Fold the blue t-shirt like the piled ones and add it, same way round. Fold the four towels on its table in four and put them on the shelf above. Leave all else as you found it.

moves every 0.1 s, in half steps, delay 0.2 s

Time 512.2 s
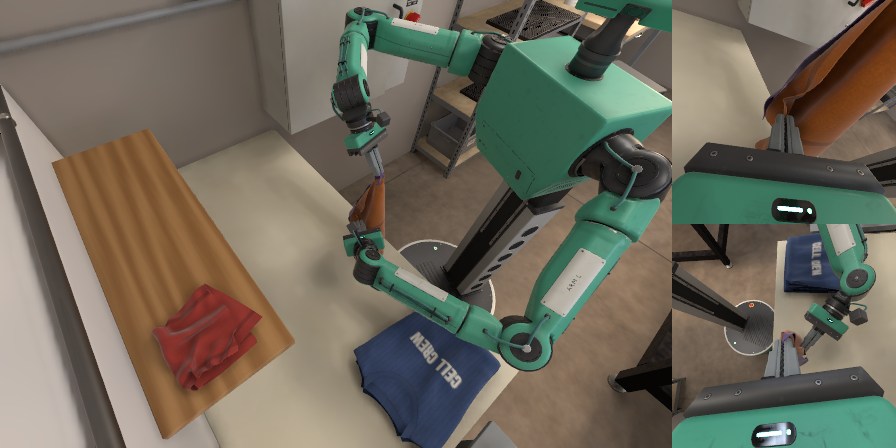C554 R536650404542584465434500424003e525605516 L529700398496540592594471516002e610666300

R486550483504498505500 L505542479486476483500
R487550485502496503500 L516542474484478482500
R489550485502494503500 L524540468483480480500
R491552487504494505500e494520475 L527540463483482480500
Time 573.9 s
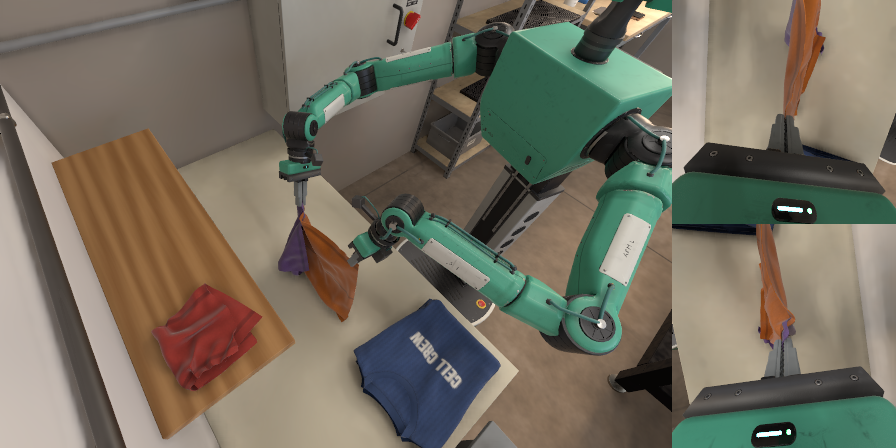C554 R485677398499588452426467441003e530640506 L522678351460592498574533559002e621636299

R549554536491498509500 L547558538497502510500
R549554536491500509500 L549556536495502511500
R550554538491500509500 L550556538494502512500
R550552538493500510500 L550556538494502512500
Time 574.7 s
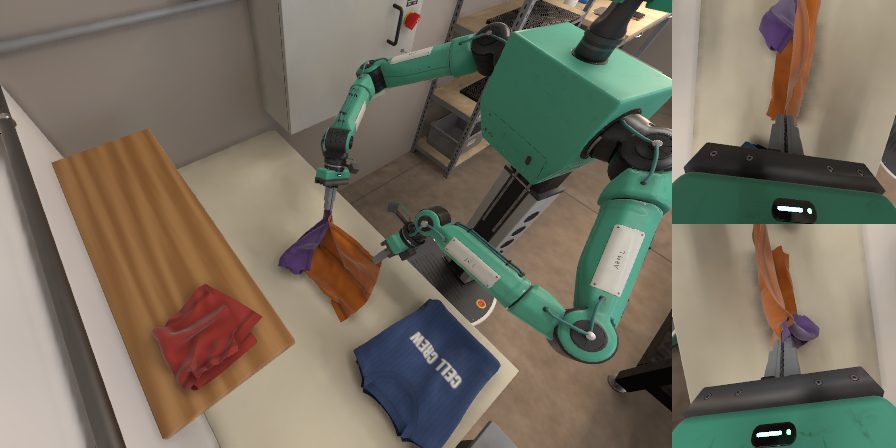C554 R505701414488581442432451446003e544652533 L543703368445583494568549554002e633653300

R549534534489500513500 L550554538493502515500
R549532534489500513500 L549554536493504517500
R551530533489500515500 L550554538491504519500e530544521
R549526531489500515500 L550552538491504519500e528542525
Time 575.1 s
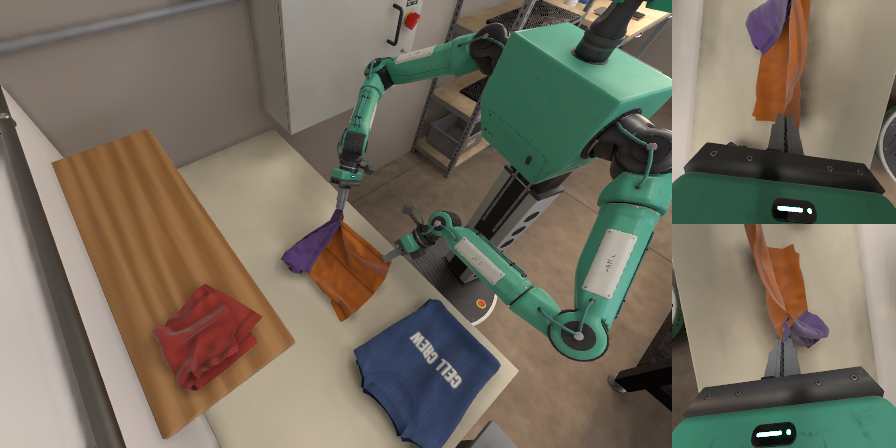C554 R515709421481575437437441450003e553656545 L553715376436576491563559551002e640663304

R549522531488500514500 L550552538491504519500
R547520528488500514500 L547548535492504516500
R532512517 L530528521495502511500
R512502506498500504500 L510510507
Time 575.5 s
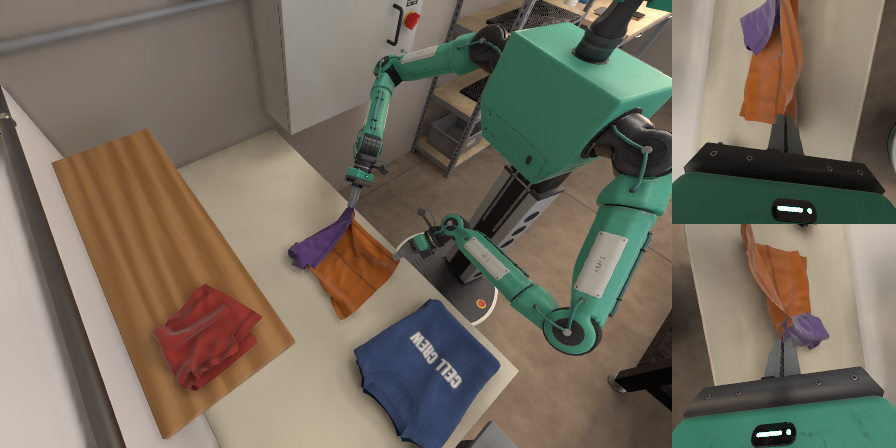C554 R524714427474568431443432454003e560657552 L562725383427568489557568545002e645670308

hold
hold
hold
hold
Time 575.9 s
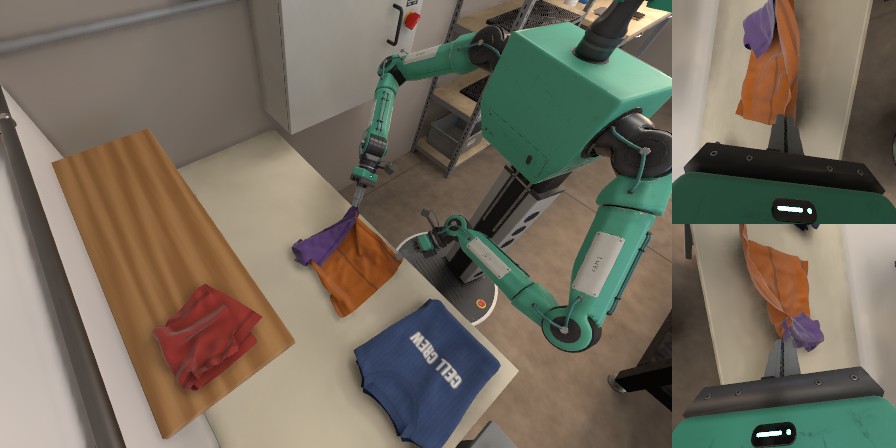C554 R526715429472566430445429456003e565659555 L564728385425565488555571544002e647674311

R503498500
hold
L503500500
R507500503 L512508506497500502500
R514502505 L523520515495498506500
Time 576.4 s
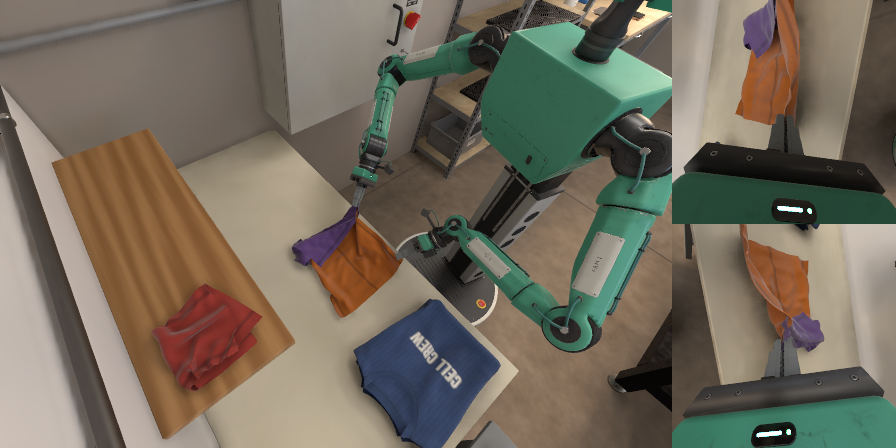C554 R527715429472566430445429456003e565659555 L564728385425565488555571544002e648674311

R516504505498500501500 L532528521491498509500
R518506504 L532528521491498509500
R519506506 L532528521491498509500e509524526
R519506506 L531528519491498509500
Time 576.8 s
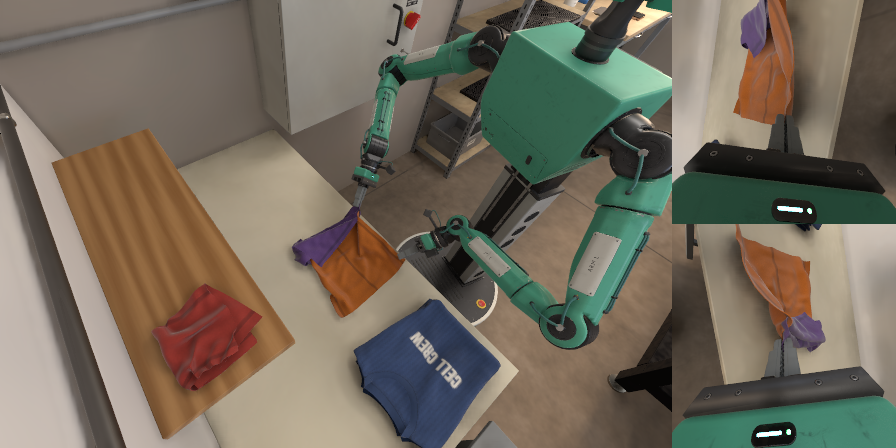C554 R529716430472565430445429456003e567659556 L569732388423562485552575541002e651679315

R519506506 L531530519491498509500
R521508505 L531530519491498509500
R522506504 L530528521490498510500
R525508504 L531528519491498511500
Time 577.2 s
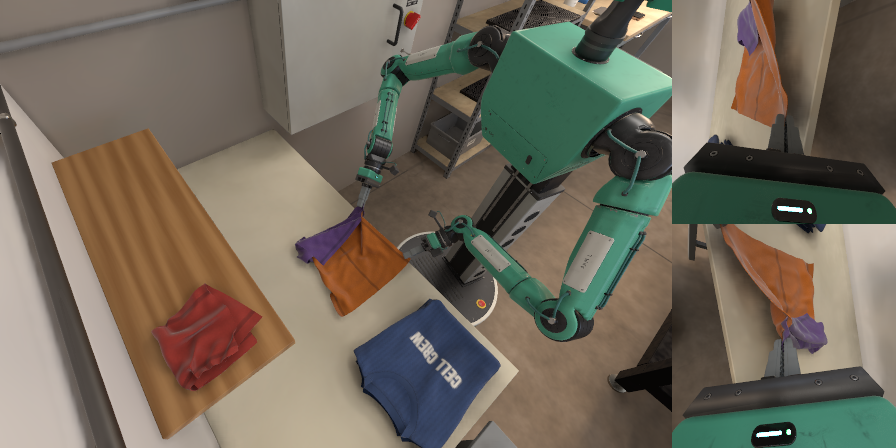C554 R533718431472565430445429456003e569660558 L575739393419556480546580537002e653684321

R517506503 L522518514
L511506505497500502500
hold
L502500499500500500500
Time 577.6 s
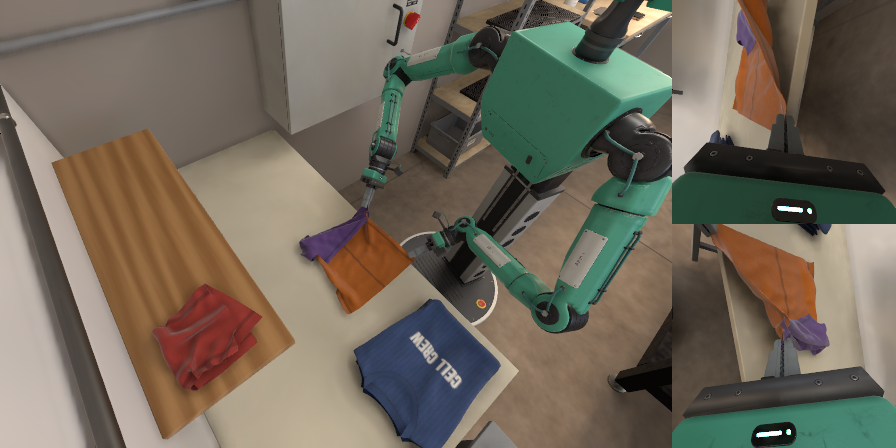C554 R536720432472565430445429456003e571661559 L580743396417550477541585534002e655688326

hold
hold
L500498500
L499500498
hold
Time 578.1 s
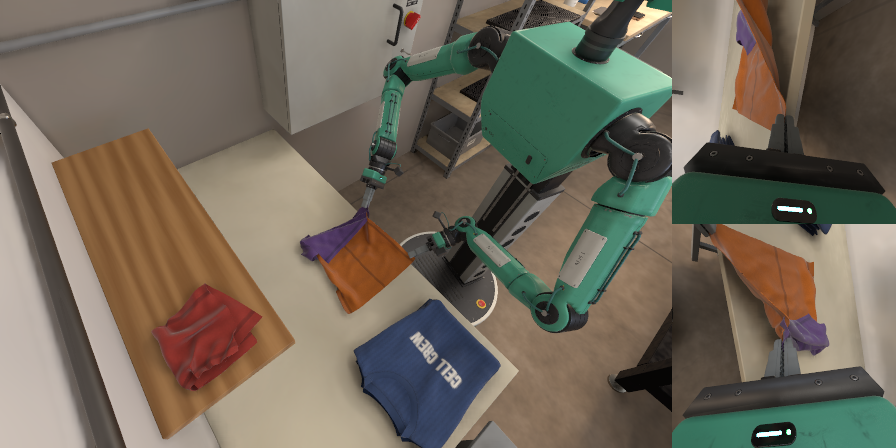C554 R536720432472565430445429456003e571661558 L580744396417550476541585533002e655688326

hold
hold
L511496502500500500514
L519494506500500500515
L522490506e502500499
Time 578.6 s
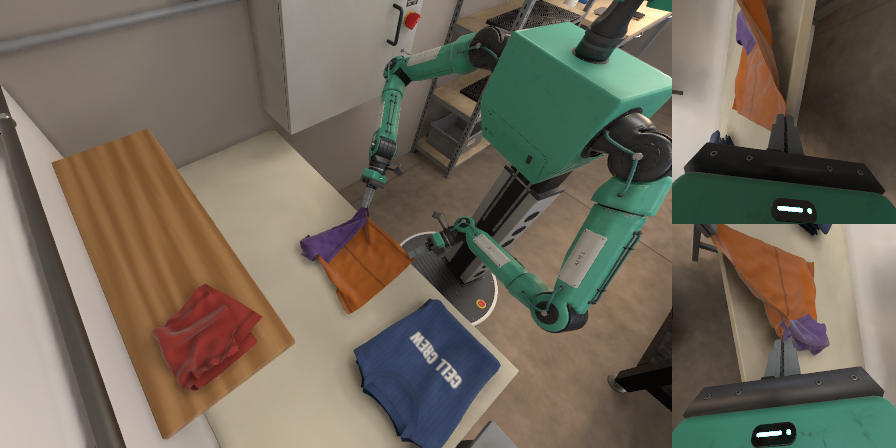C554 R536720432472565430445429456003e571661558 L580744396417550476541585533002e656688326

L521488505
L521488505
L521490505
L514494502
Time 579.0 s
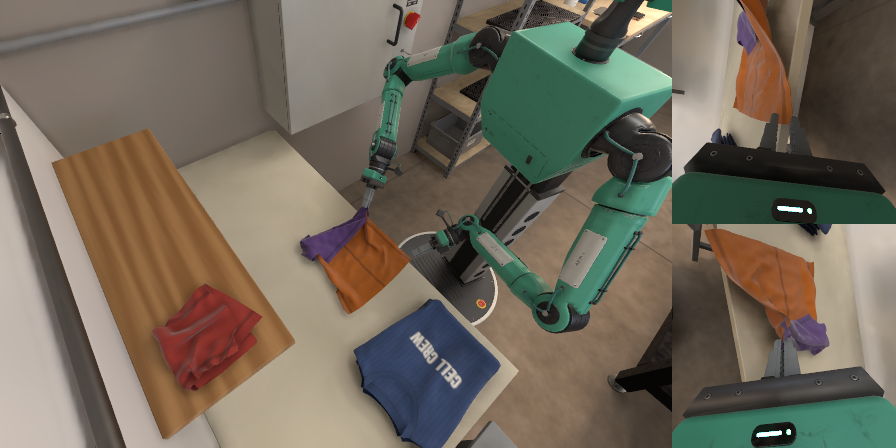C554 R536720432472565430445429456003e571661558 L584742397417550477541585533017e657688325

hold
hold
hold
L496468501503510500500
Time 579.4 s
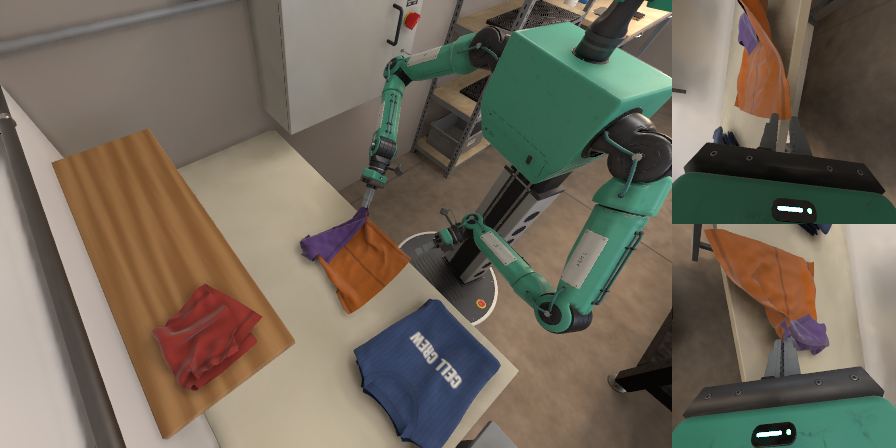C554 R536720432472565430445429456003e571661558 L586741398417550477541585533017e658688325

L487436502506518498503
L480424500509524496500e479454444
L477430499510526497500e475448442
L473446500510528497500
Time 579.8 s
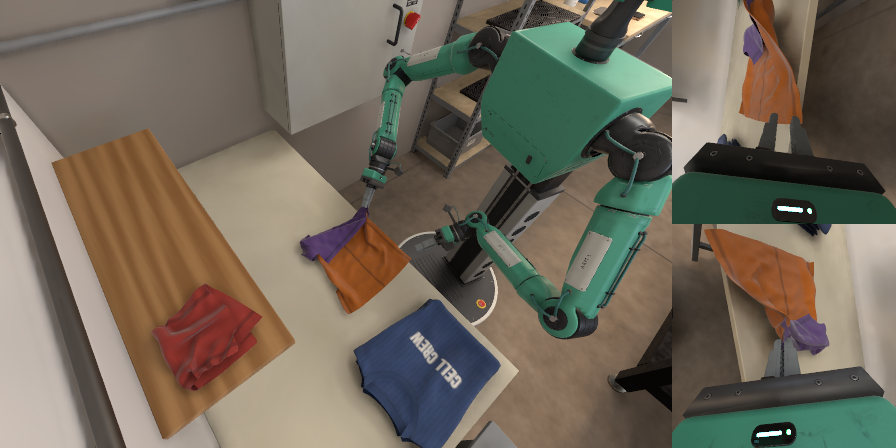C554 R536720432472565430445429456003e571661558 L583731398416552488546583532020e656682318

L467462502510532497500
L465474503512534496500
L462482503512534496500
R503498500 L460488502512532496500
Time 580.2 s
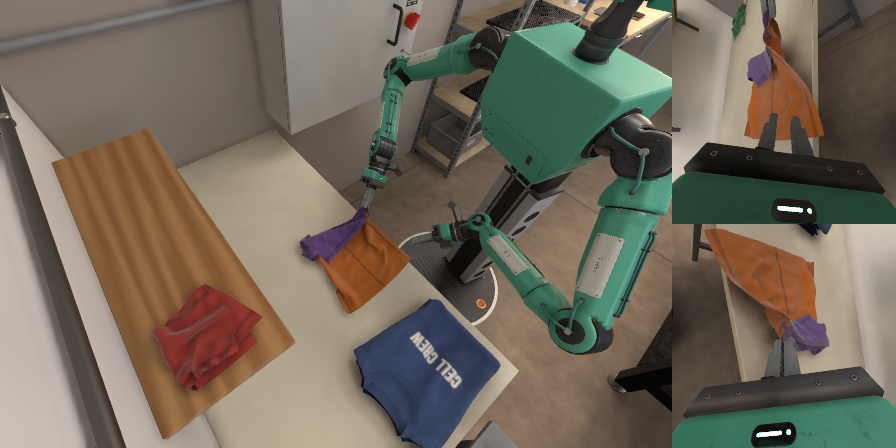C554 R536720432472565430445429456003e571661559 L576722398417554511555579527020e651671307

L457490502513534498500e468442466
L456490504512534496500
L455492503512534496500
L454494504514532495500
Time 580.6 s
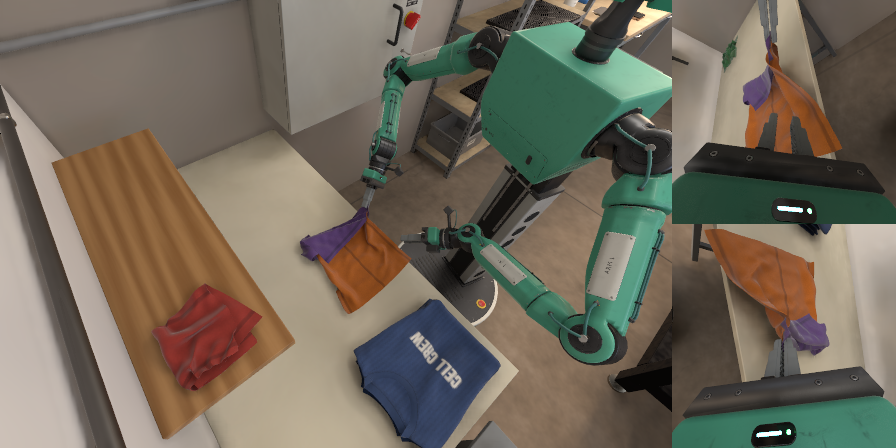C554 R536720432472565430445429456003e571661559 L567720399424554536563575519020e645659300

L451494504512532496500
L450496506512534496500
L450500506512534496500
L447506509512534496500
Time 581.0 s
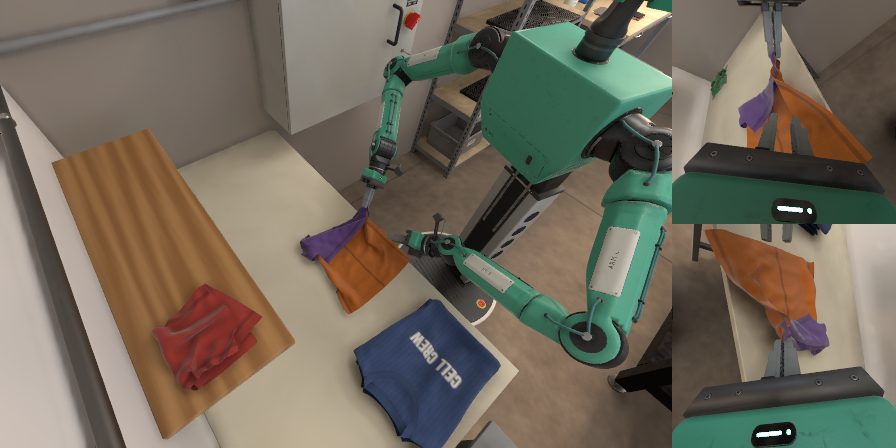C554 R536720432472565430445429456003e571661559 L556719400437552558569572510020e636650298

L447514509511532495500
L445524510511532495500
L447534511512532496500
L448538510512532496500
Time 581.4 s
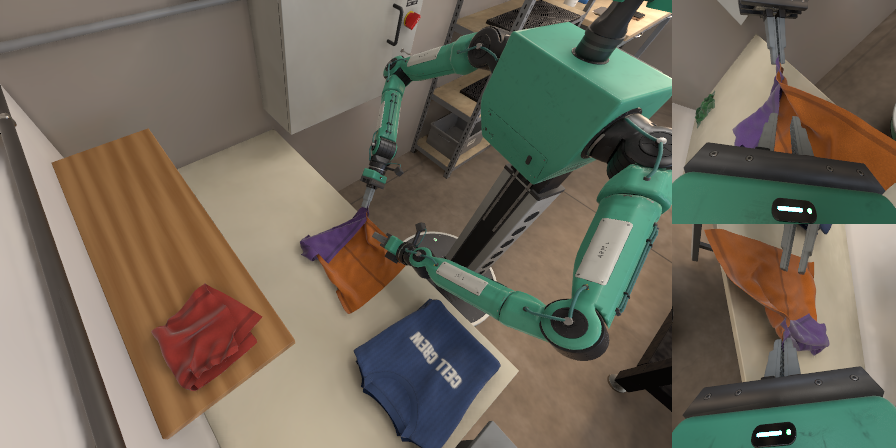C554 R536720432472565430445429456003e571661559 L544723401455547576572569500020e622646303

L453536510509528496500
L470520507506516498500
hold
hold
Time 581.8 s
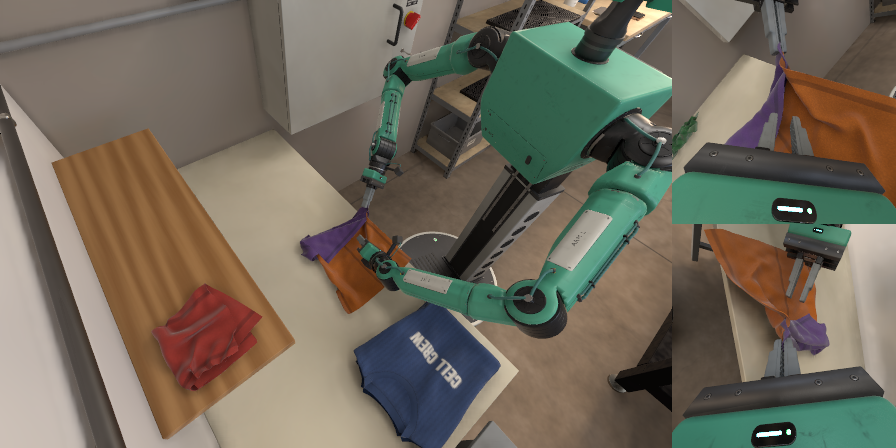C554 R536720432472565430445429456003e571661559 L534730403472542586573568491020e611650314

hold
hold
hold
hold
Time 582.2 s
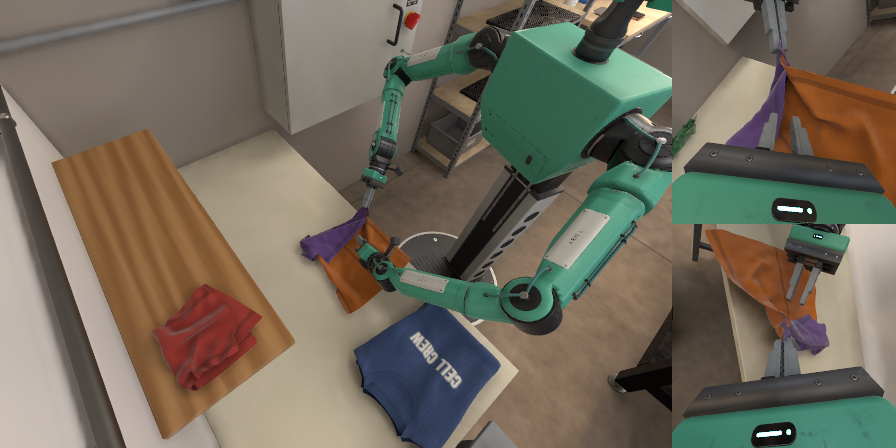C554 R536720432472565430445429456003e571661559 L534730403471542586573568491020e611650314

L495498511500500500510
L488500521500500500517
L485500523
L485500523
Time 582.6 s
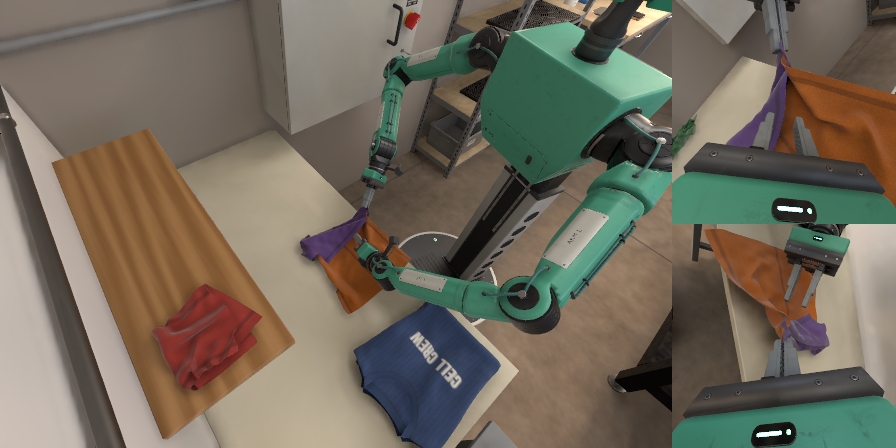C554 R536720432472565430445429456003e571661559 L533730405471542586573568491037e610651316

L488502524
L492506526
L494508526
L492508523500500500503
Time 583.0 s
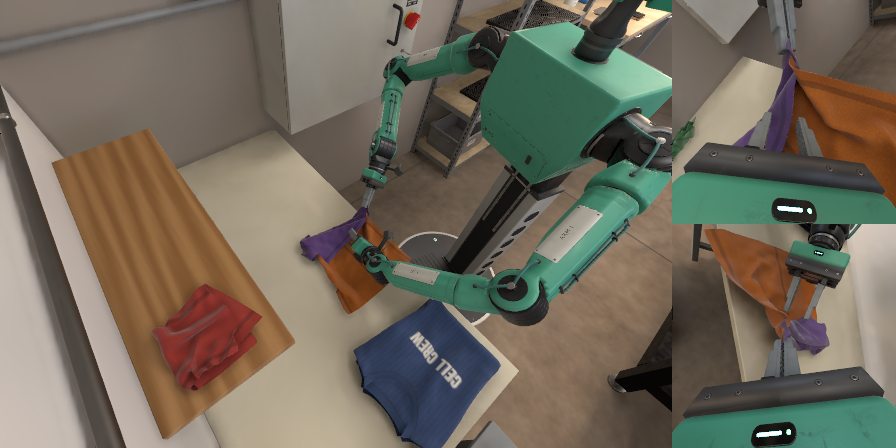C554 R536720432472565430445429456003e571661559 L529731411472542586573568491037e607652320

L489502523504496505500
L487494517507492507500
L485486511513488511500
L484480505517484513500
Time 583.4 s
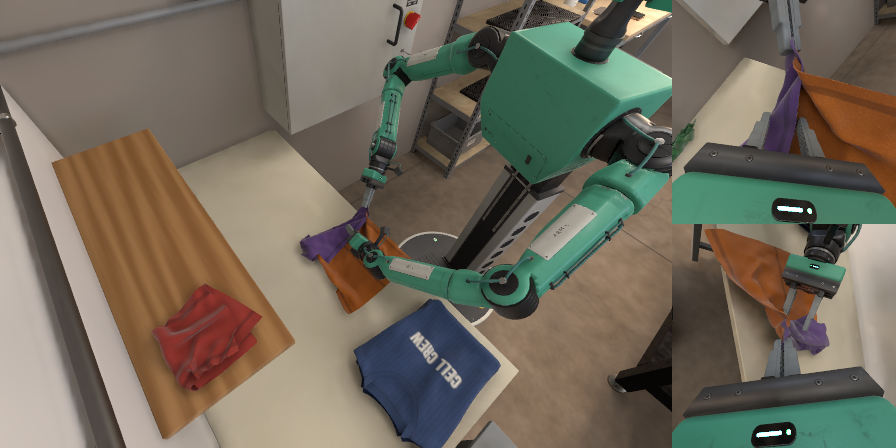C554 R536720432472565430445429456003e571661559 L527732416468539586571570494040e607656324

L490486500511488509500
L497492500505494504497
hold
hold
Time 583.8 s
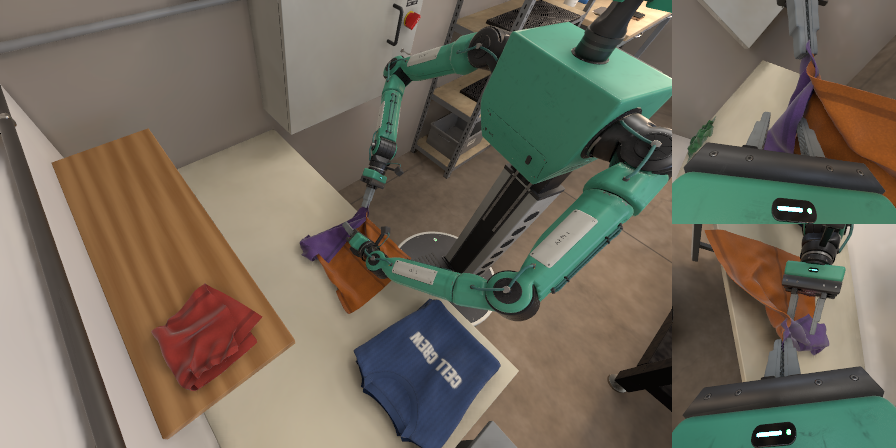C554 R536720432472565430445429456003e571661559 L524729416459530586567574505038e612663325

hold
hold
L504492495
L504486492
L506484491
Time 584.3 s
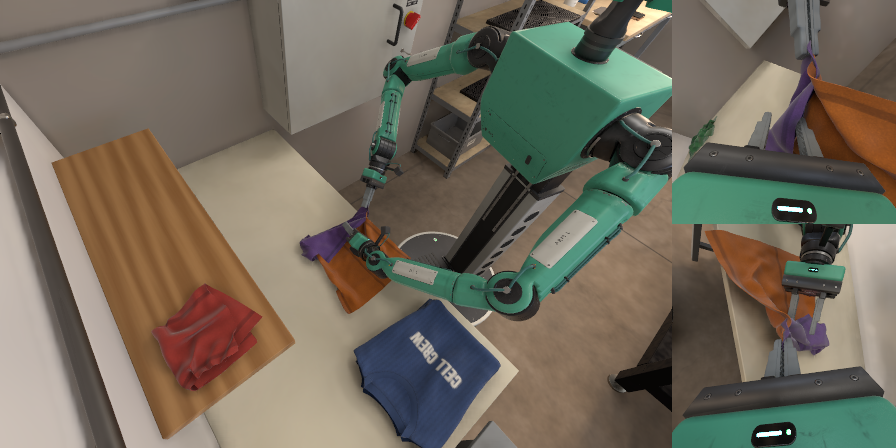C554 R536720432472565430445429456003e571661559 L524729416459530586567574506037e612663324

L507486493501502502497
L506486491
L505484489500500500500
L506484491
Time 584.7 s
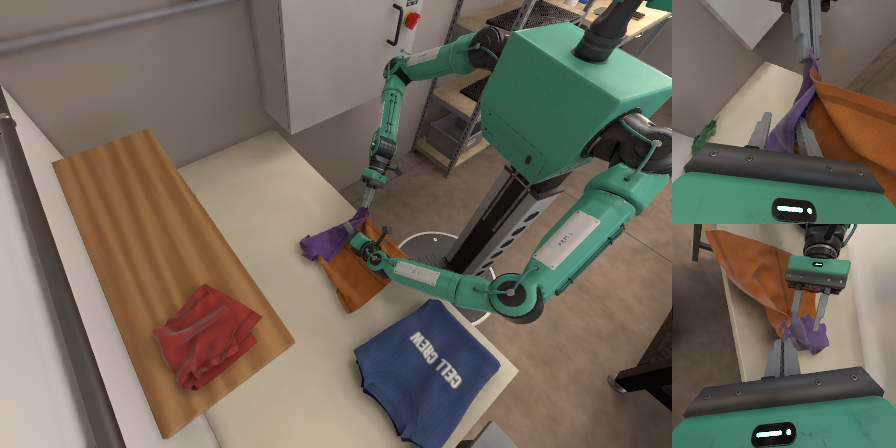C554 R536720432472565430445429456003e571661559 L525726415460530586567574506034e613661322

L505486494
L504492495
hold
hold
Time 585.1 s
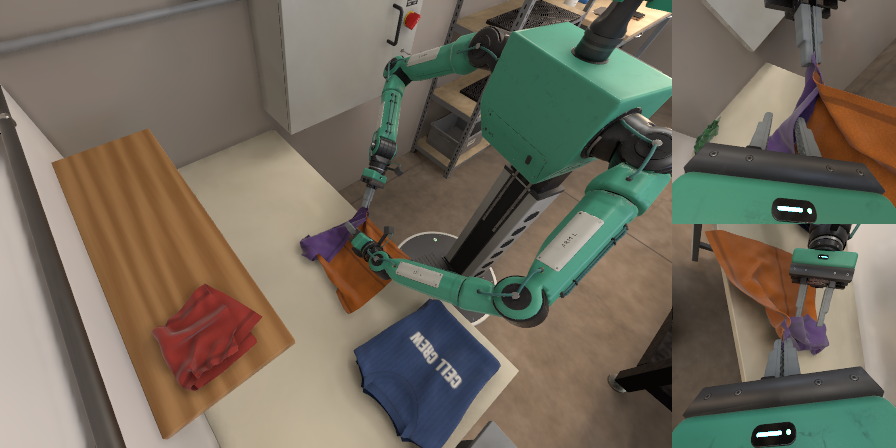C554 R536720432472565430445429456003e571661559 L525724413459530586567574506034e613659320

L503498500
L503498500500500500494
L502500503
L501504509500500500492
L503506510
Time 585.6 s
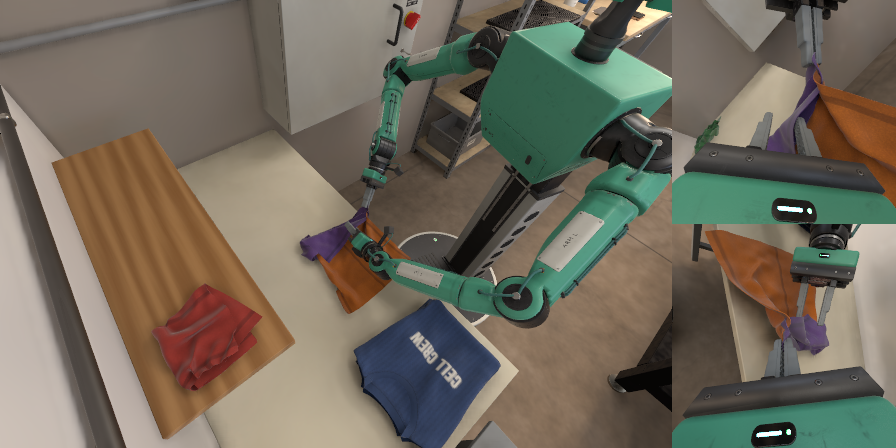C554 R536720432472565430445429456003e571661559 L525724413459530586567574506028e613659320

L503506508500500500488
L505506504
L507506503
L506504501
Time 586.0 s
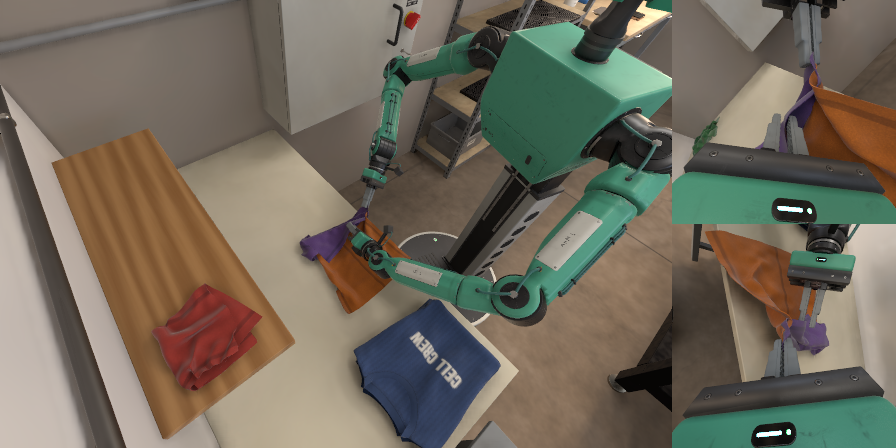C554 R536720432472565430445429456003e571661559 L525725415460530586567574506008e613661321

hold
hold
hold
L504498499501500502497
hold
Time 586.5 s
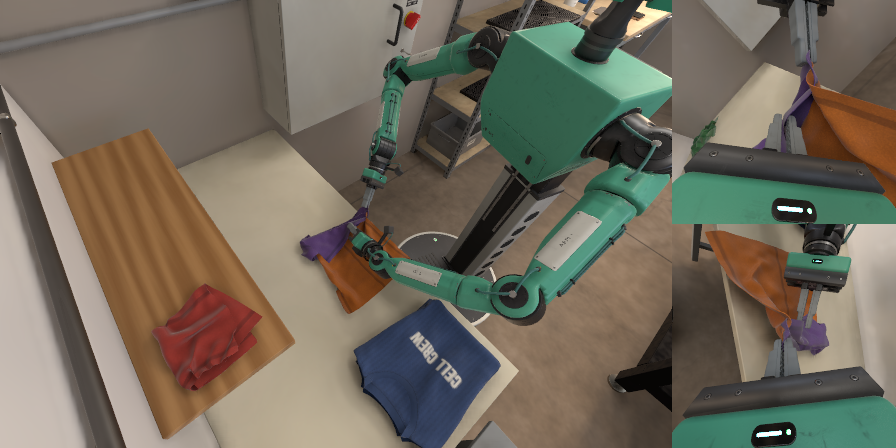C554 R536720432472565430445429456003e571661559 L526726415460530586567574506008e613661321

hold
hold
hold
L502498499500500500496
hold
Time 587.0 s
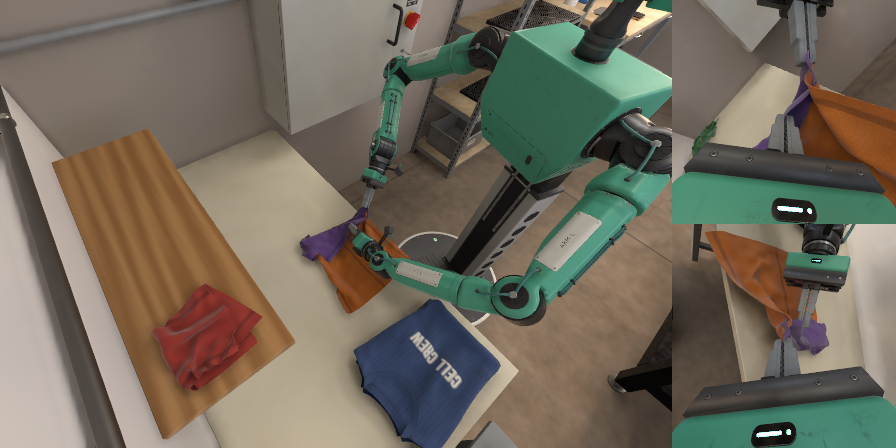C554 R536720432472565430445429456003e571661559 L526726415459530586567574506002e613662321

hold
L503498500500500500509
hold
hold
hold
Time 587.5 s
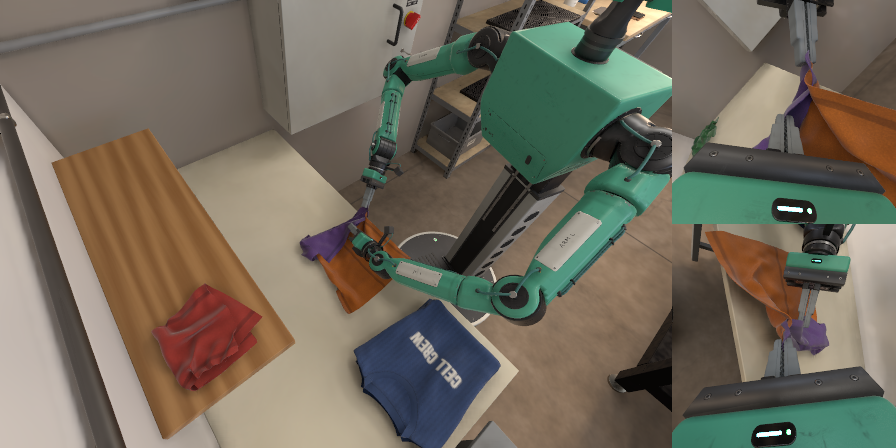C554 R536720432472565430445429456003e571661559 L526726415459530586567574506002e613662322

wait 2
L503496493489496505500
L502492489479492512500
L499490486475490513500
L498492484475488513500
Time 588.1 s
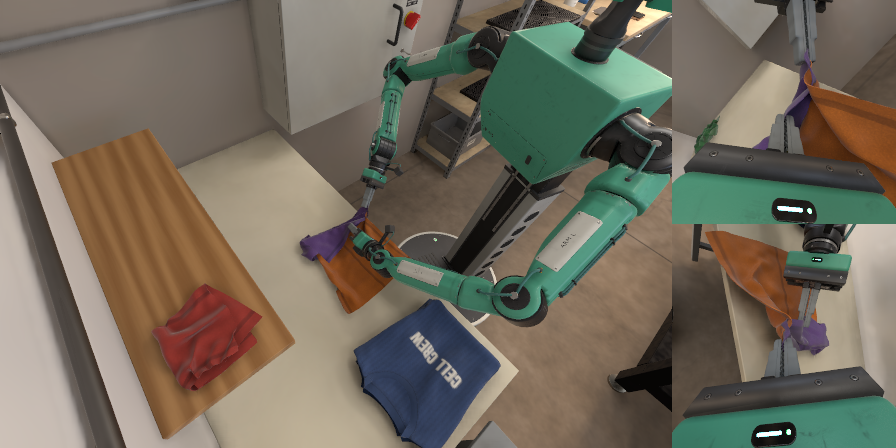C554 R536720432472565430445429456003e571661559 L526726414456534583564577502002e614660319

L497494482475488513500
L497496482475490513500
L496498481475490513500
L494498477476490515500
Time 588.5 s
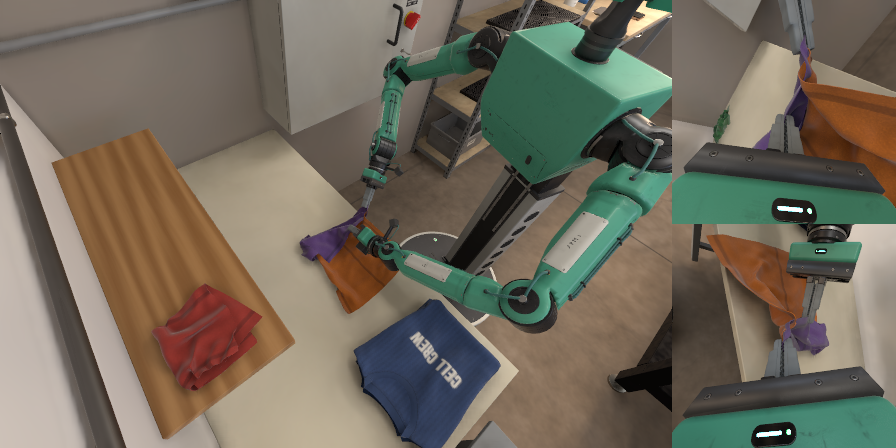C554 R536720432472565430445429456003e571661559 L525725411446544571556582492002e613655315

L491498474476488515500
L489498471475488513500
L484498467475488513500
L483498466475488513500
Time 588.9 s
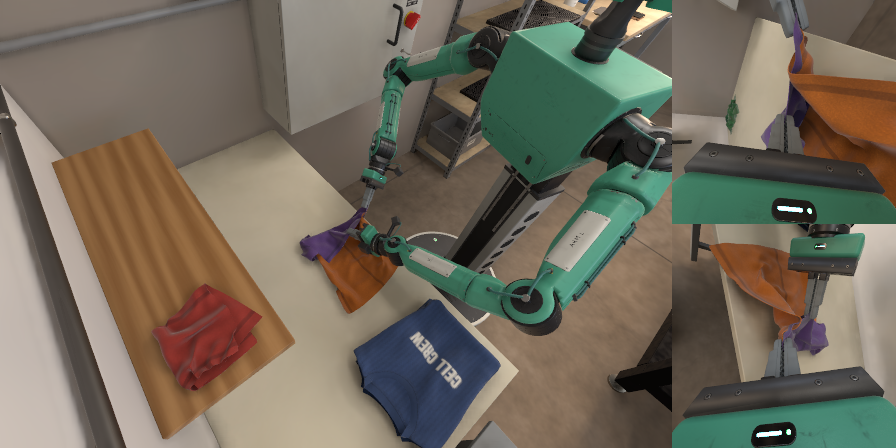C554 R536720431472565429445429456003e571662558 L523725406436550559549585481002e612651314

L484498467477488512500
L483498470478490511500
L490498480486494508500
L495498489495496504500
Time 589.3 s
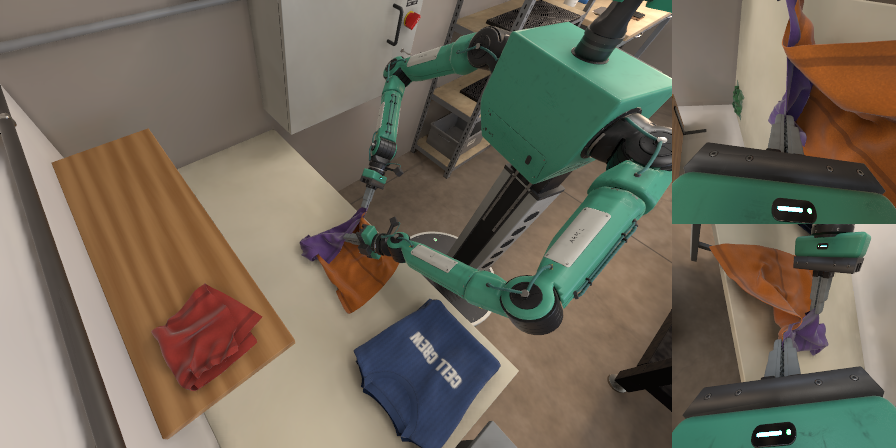C554 R536720432472565429445429456003e571662558 L520725401429553546544585471002e610648313

hold
hold
hold
L493502487
L488506479499500498500
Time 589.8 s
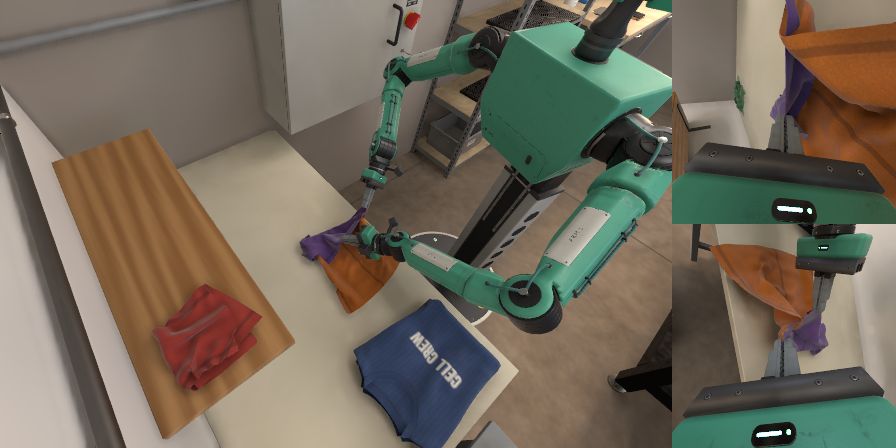C554 R536720431472565429445429456003e571662558 L519725399427553543543585468002e609647314

L485508476
L485506476
L487506475499500498500
L487506475
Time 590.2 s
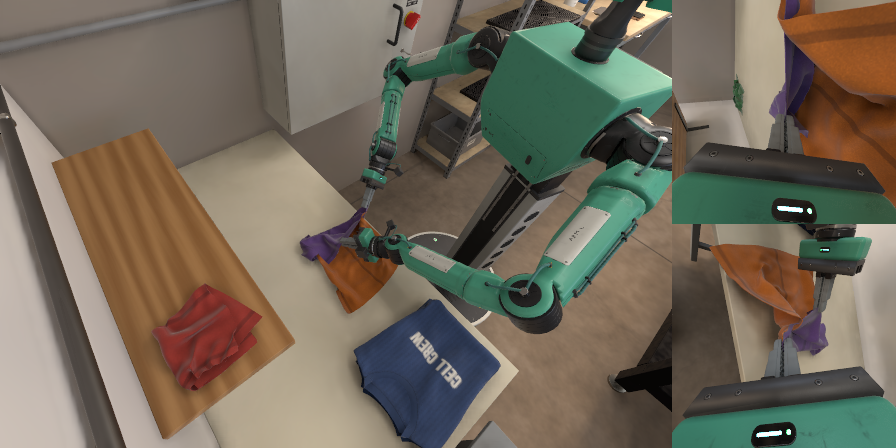C554 R536720432472565429445429456003e571662558 L517726396427554543543584468002e609647314

L484506475500500497500
L485508476
L485508476
L485508476499500498500
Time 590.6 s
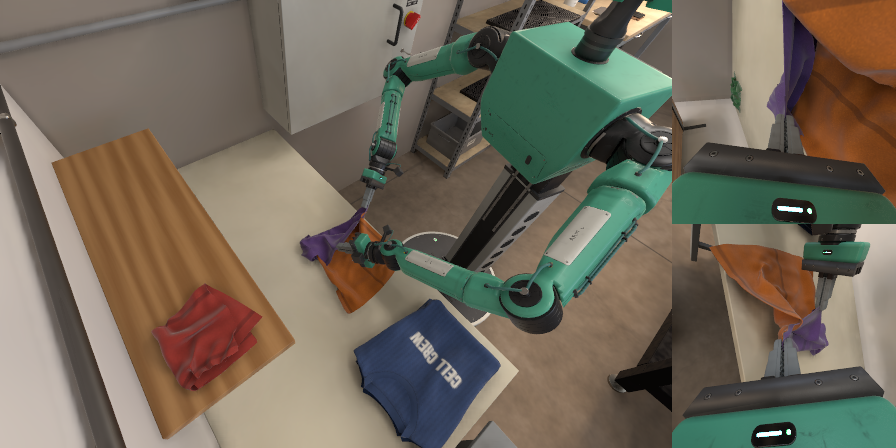C554 R536720432472565429445429456003e571662558 L514727393428555544544584467002e609646314

L484506475499502498500
L485504476
L491504484
hold
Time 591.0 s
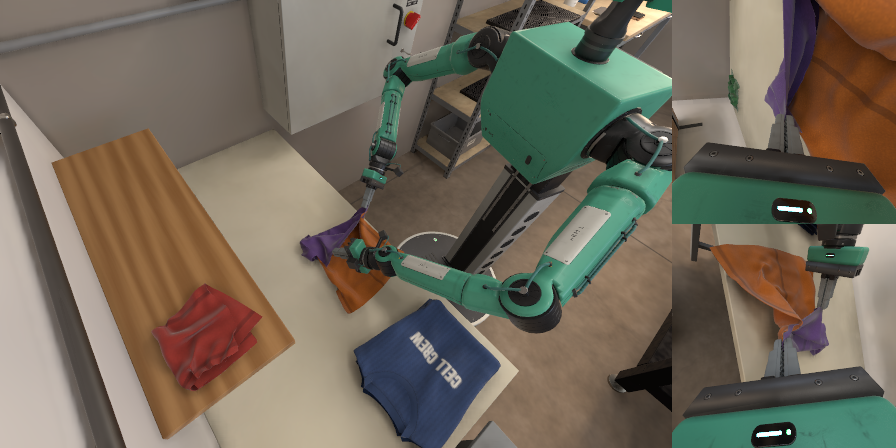C554 R536720432472565430445429456003e571662558 L511729388430555544545583467002e608646314

hold
hold
L500498497500498500490
hold
L502498499
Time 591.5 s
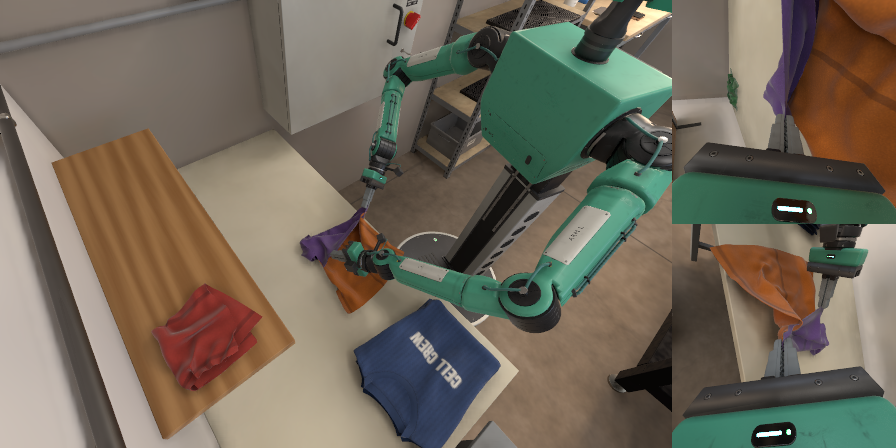C554 R536720432472565430445429456003e571662558 L510730387430556545544583467002e609646314

L503500500
L504500502
L505500504
hold
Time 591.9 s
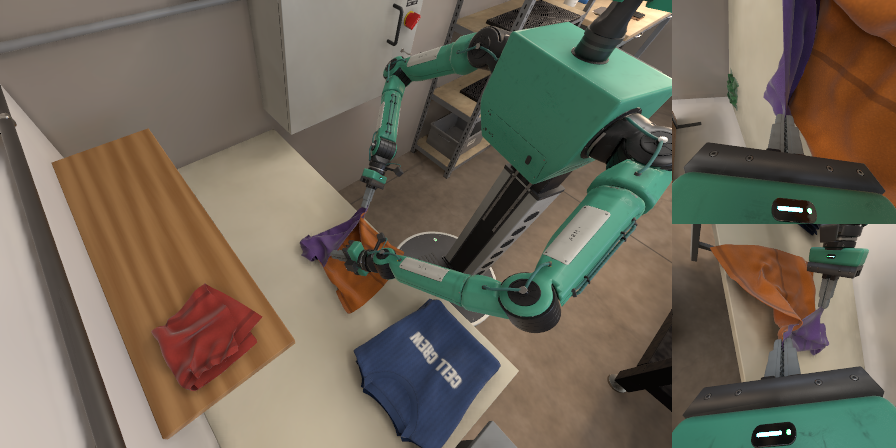C554 R536720432472565430445429456003e571661559 L510730387430556544545583467002e608646314

hold
hold
L519478492500490493500
L536460481498478487500
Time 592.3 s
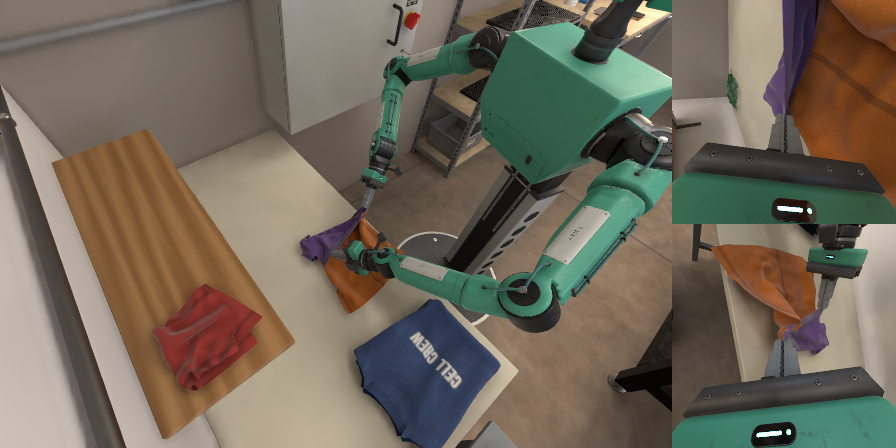C554 R536720432472565430445429456003e571661559 L510730388430556544545583467002e608646314

L548454478495474484500
L552458480494472482500
L553462484496472481500
L552468487497472482500
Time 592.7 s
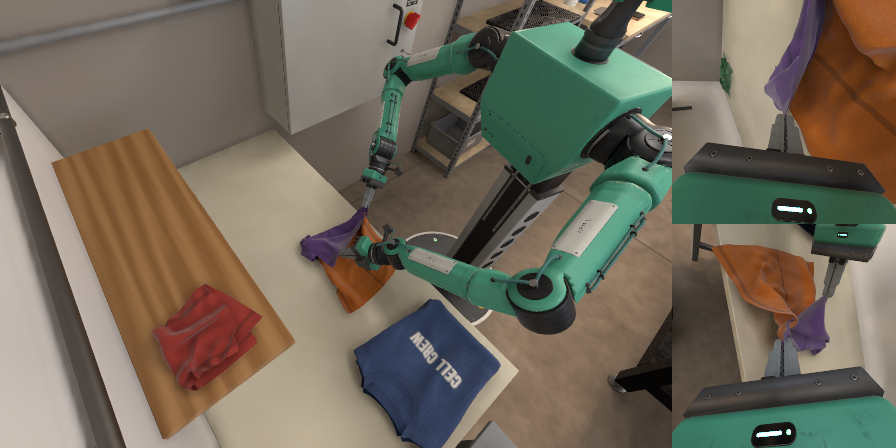C554 R536720432472565429445429456003e571661559 L518722384429563532557578473002e606634310

L555474490498470484500
L559478492501470487500e498474497
L561480496502470489500e504486492
L562482500505468489500e507500493
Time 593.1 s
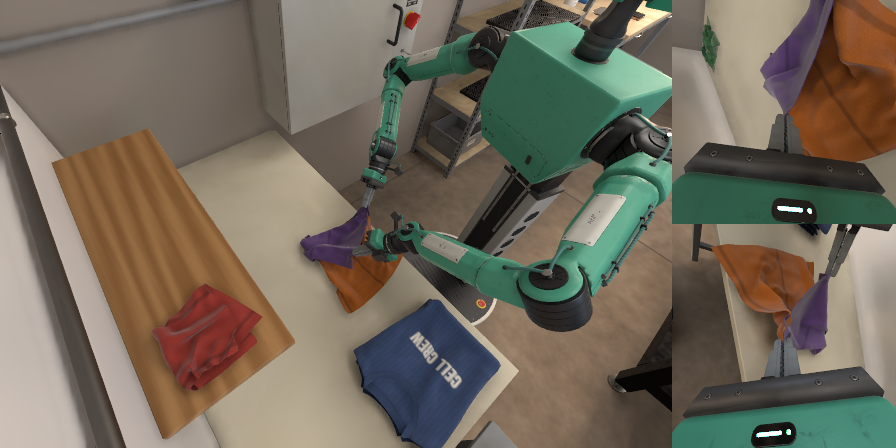C554 R536720432472565430445429456003e571661559 L530716381432572514571569488002e604621308

L562484504505468489500e505506496
L562488507503468490500e501512502
L563494512503468493500e501524504
L563498516505468496500e498534511
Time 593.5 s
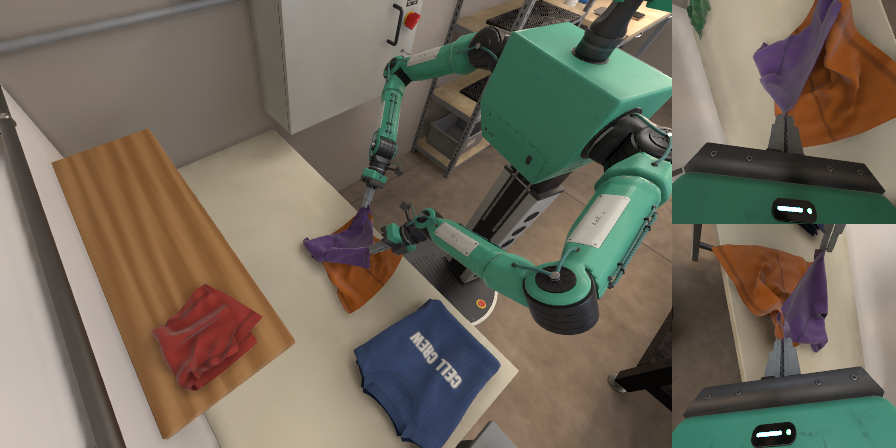C554 R536720432472565430445429456003e571661559 L543712382436577501577564507002e606622307

L560502518504470502500
L560506521504472505500
L561510523503472508500
L559516524504472509500
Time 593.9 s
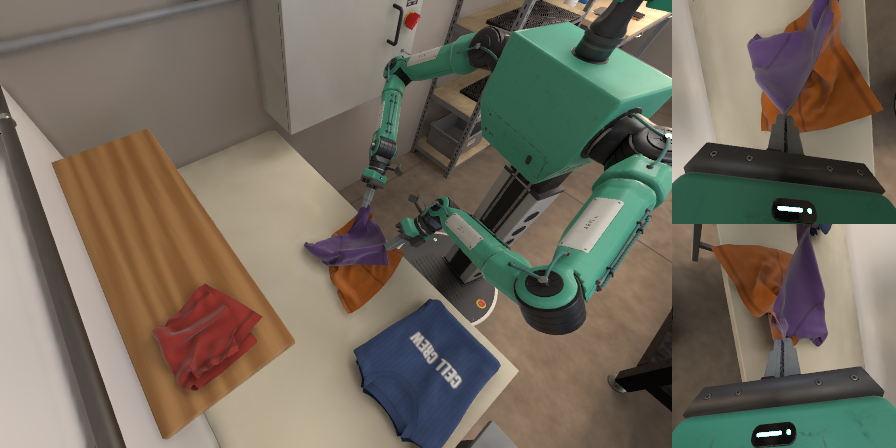C554 R536720432472565430445429456003e571661559 L556713386437577489573563526002e606631309

L555518529504472509500e498568538
L551520533503472510500e494566546
L546526533499476513500
L541532532495480516500
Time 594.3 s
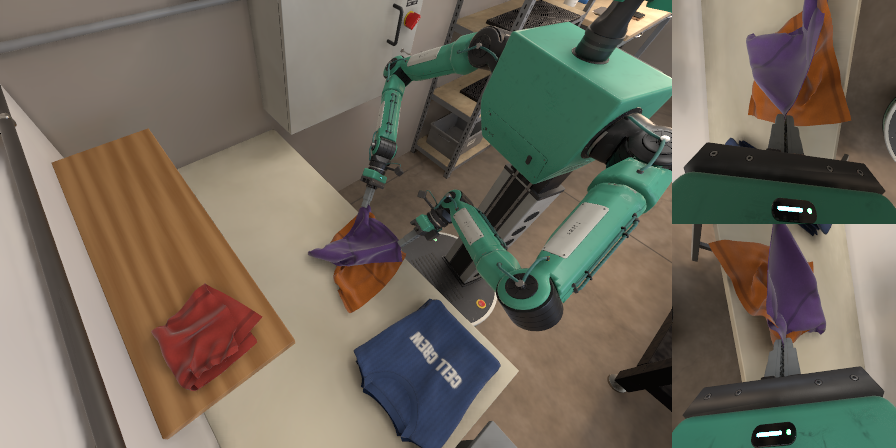C554 R536720432472565430445429456003e571661559 L567717392436573478562567542002e606646317

L535538531493482517500
L529538531495484516500
L518524519497490510500
L509508506498496504500
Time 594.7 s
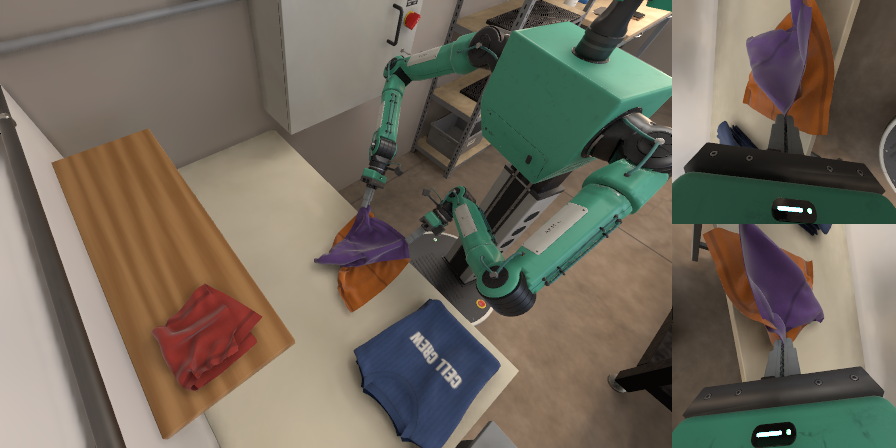C554 R536720432472565430445429456003e571661559 L574724399431564466547575546002e606661330

hold
hold
hold
hold
hold
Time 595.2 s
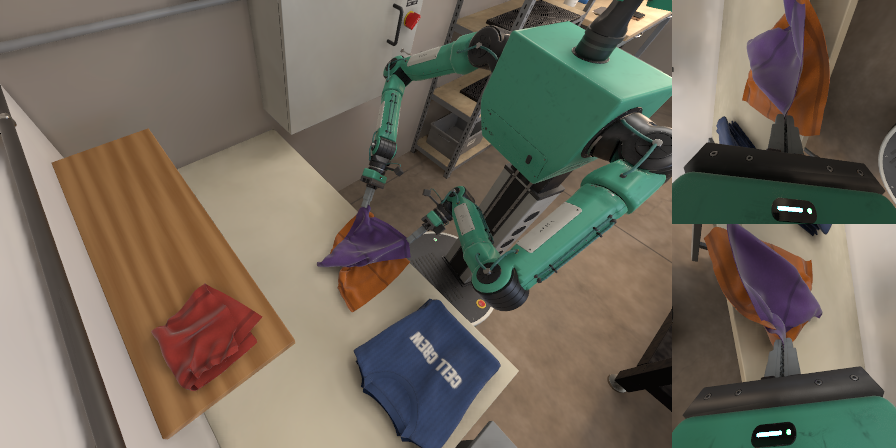C554 R536720432472565430445429456003e571661559 L575726400431563464545576546002e606663332

R506508501498500501500 L508510504500502503500
R510520503498500504500 L514520509497506507500e496510515
R512524506496500505500 L515526511496506508500e498514518
R512522506496500505500 L513526511497506507500e514524512
R512524506 L510528510497506507500e531536505
